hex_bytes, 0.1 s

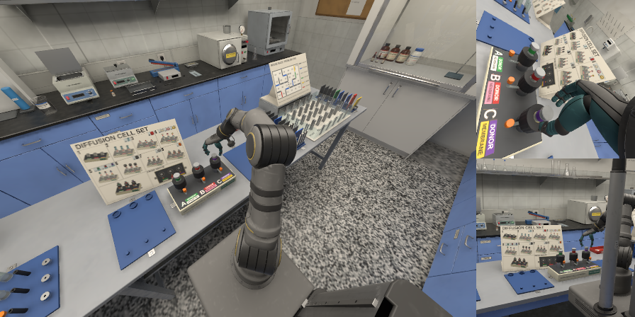R -114 526 526, 0 100 0, -99 0 12, 44, tips 13 11 105, 18 68 106, 4 67 106. Base. Camera 697, 0 73 68, 100 0 0

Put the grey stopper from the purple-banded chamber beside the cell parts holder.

80180181A8008008008EA8008008008017EE8008007EA800800800800
